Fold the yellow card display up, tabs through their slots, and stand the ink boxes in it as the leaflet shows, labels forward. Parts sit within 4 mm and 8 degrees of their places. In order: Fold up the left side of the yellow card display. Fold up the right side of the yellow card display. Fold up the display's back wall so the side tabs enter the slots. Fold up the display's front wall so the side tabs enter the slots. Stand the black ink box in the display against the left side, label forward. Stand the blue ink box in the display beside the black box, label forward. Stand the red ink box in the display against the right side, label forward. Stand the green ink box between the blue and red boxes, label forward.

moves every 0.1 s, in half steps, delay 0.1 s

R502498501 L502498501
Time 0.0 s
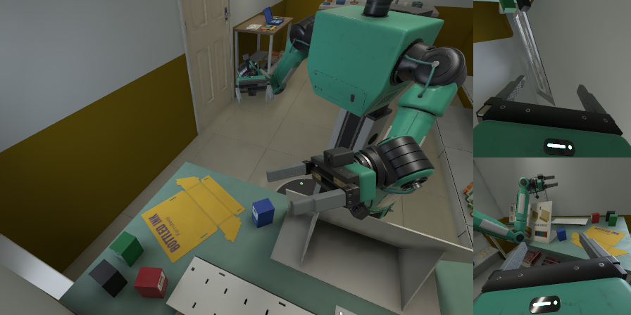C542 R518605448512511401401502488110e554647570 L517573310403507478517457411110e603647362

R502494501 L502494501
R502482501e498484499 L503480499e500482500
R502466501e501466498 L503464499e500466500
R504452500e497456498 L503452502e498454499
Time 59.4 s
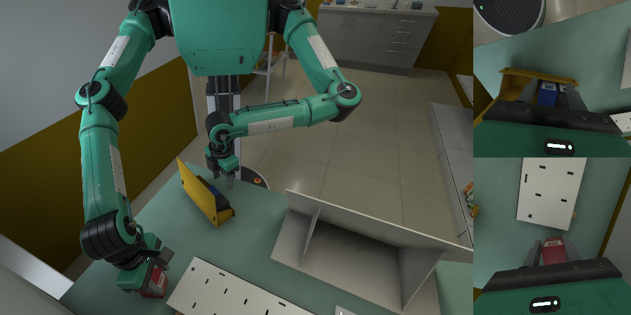C542 R454652305524597499495500400044e409576391 L488643377499600497566498425062e576586409

R502448504500498502490 L569442484490474493503
R503418512498490504490 L581440480488472493500
R506402528498484504490 L585442481488470493503
R511402549498482504500 L587444479486470493500
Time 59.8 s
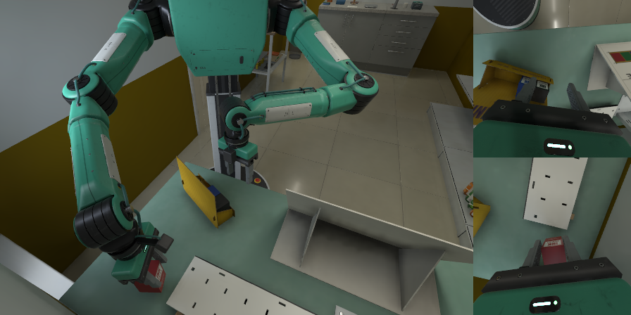C542 R454639306523597499500499400044e404571391 L503632373505599490579490439068e586580410

R518414569500482504500 L587446479486472493500
R523424583500482504500 L589450477486470495500
R527430592500482504500 L591452477484470495500
R531440598500482504500 L591456477484470495500
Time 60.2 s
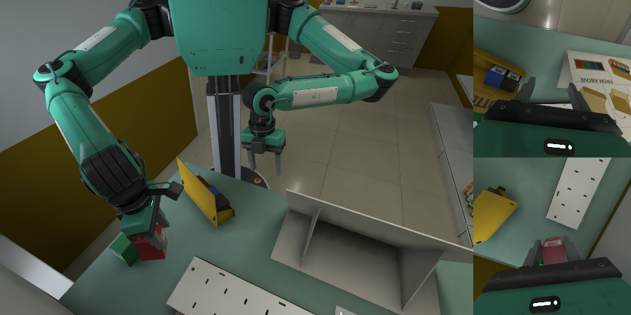C542 R458622321519598500513497401044e389563393 L522620368512597481590481460068e599573415

R531444600500482504500 L587460479484470495503
R530452602500482504500 L569472484486474497500
R530456604500482504500 L547484489488480497500
R530462606500482504500 L522492495
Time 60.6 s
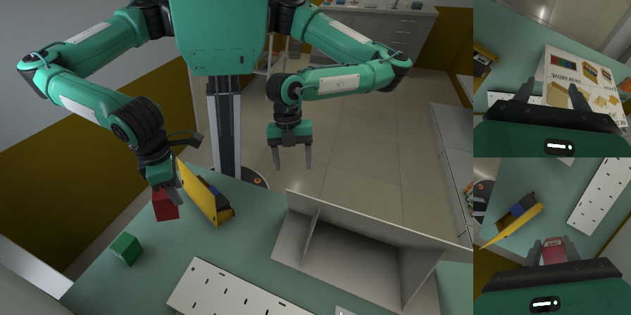C542 R465611342516599501526496404044e380559396 L539613364519595474595476482071e610569421

R532468608500482504500 L506496500498498500500
R532474610502482504500e500484498
R532480610502482504500
R534490610500482504500
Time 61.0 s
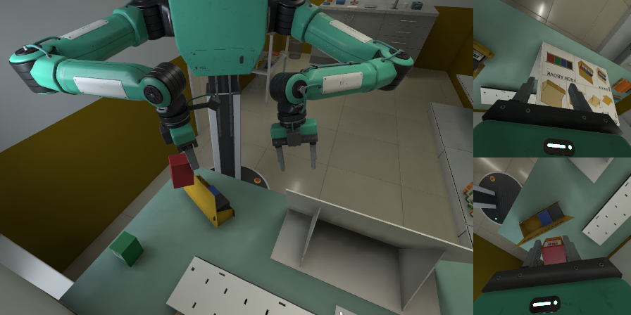C542 R471604365513599502539497408044e377555397 L541613363520594473596475485071e611568423

R534500612500482504500
R532514610502482504500
R532528608502480504500
R529550598500480504500
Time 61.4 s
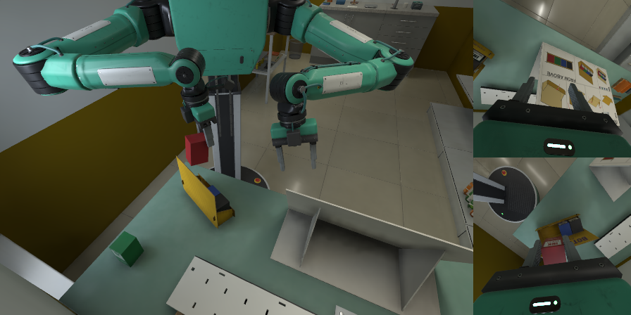C542 R478606389510599503551498414044e380556395 L541613363520594473596475485071e611568423

R523566583500482504500
R517582561502484504500
R508584536500488504500
R503566520500492502500
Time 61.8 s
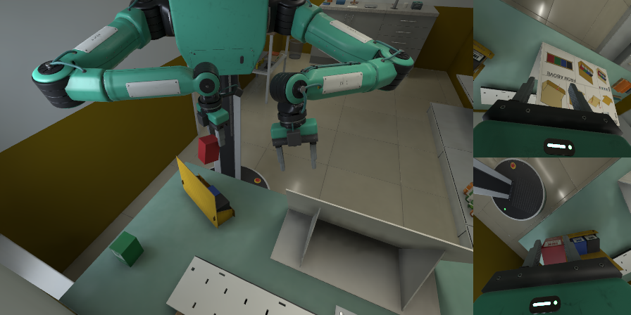C542 R483619403506600504561499421044e387564394 L541613363520594473596475485071e611568423

R499540510
R500518506500498500500
hold
hold
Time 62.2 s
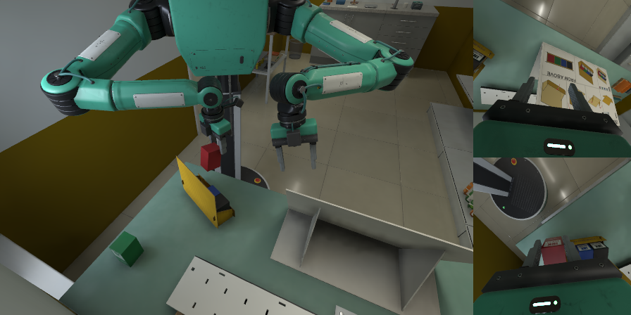C542 R483630406505600505564500423044e388570395 L541613363520594473596475485071e611568423

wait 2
R498498500 L498498502
R496498500
L496498502
hold
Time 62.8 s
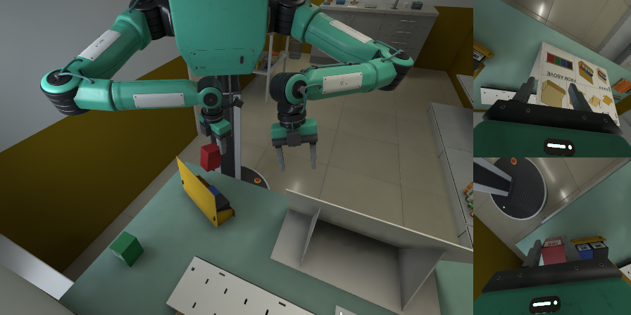C542 R483630405505600505564500423044e388570395 L541613363520594473596475485071e611568423

hold
hold
R485496487498500502500
R467494472496500504500
R450496459496500504500
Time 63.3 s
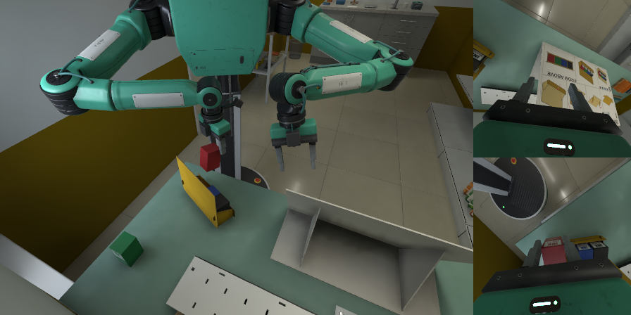C542 R482630404505600504564500423044e387569395 L541613363520594473596475485071e611569422

R442504455496502506500e457478514
R458526468496502506500
R481548489496500504500
R494556500
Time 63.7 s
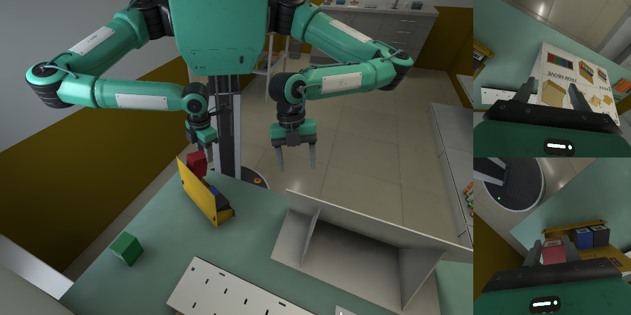C542 R472632395501600501563500423044e379566398 L540613363520594473596475485071e611568422

R496550502
R494544502502500498500
R494540502504500494500
R494532500507500490500
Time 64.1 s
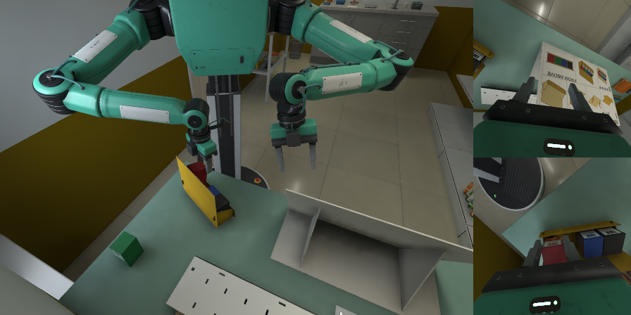C542 R471644395501600501564500423044e379572399 L541613363520594473596475485071e611568422

R492524498509500488500
R494512500507500490500
hold
hold
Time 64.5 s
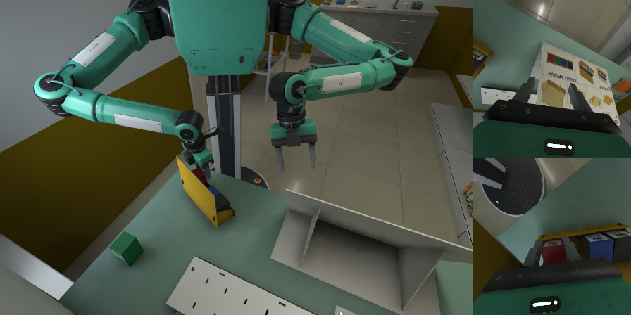C542 R469650394509599507564500423044e375576403 L541613363520594473596475485071e611568422

hold
hold
R502500504500500498500
R502502508502500496500
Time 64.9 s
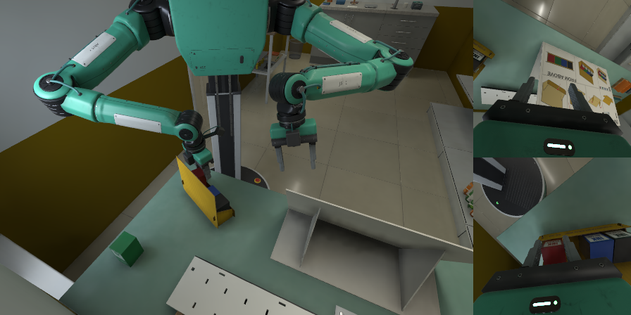C542 R469650395509599507564500423044e375576403 L541613363520594473596475485071e611568422

R500506506
R498508504
hold
R500500502500500498510
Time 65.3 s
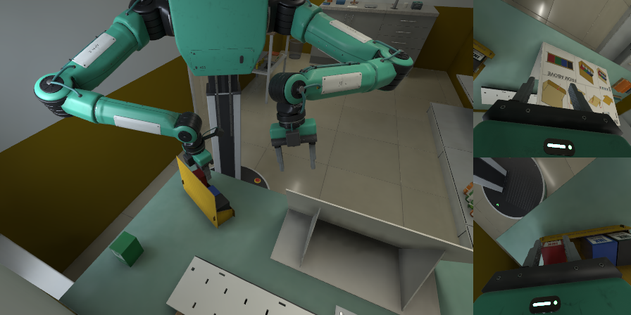C542 R470651395511599508564499423044e374577403 L541613363520594473596475485071e611568422

R500500502500500498505
R500500502500500500500
hold
R500496502
